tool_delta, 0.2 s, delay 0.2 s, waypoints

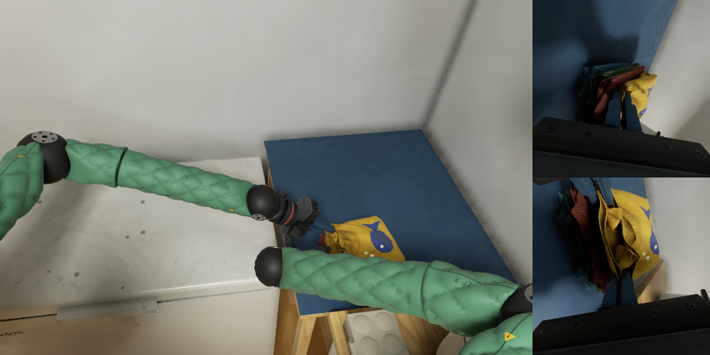R 206 868 520, 81 50 30, 50 -86 9, 4. L 186 867 634, 86 51 -1, 51 -86 8, 5. Camera 945, 2 73 69, 100 -3 0

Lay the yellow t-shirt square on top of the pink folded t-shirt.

R499501502500500500518 L500502504500500500517
